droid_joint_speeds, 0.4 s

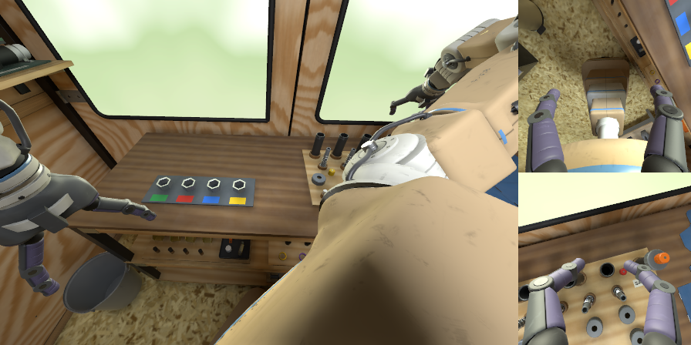R joints 40 127 -84 64 -30 24 -139, 25 -906 229, 16 -55 -82, -95 -30 1, 56, tips 0 -37 146, 0 36 146. L joints 135 -11 -107 81 -71 45 -86, 347 -2 253, 0 0 -100, 0 -100 0, 126, tips 0 75 146, 0 -74 147. Torso joints 430. Base. Head -52 45. Camera 76 -68 542, 43 -55 -71, -79 -62 0

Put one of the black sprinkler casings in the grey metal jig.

[0.11, -0.27, -0.27, -0.24, 0.09, 0.10, -0.01, 0.71, 0.000, 0.013, -0.001, 0.000, -0.016, -0.002, 0.00, 0.00, 0.00, 0.00, 0.00, 0.00, 0.00, 0.00, 0.000, 0.000, 0.000, 0.000, 0.000, 0.000, 0.000, 0.000, 0.000, 0.000, 0.00, 0.00]
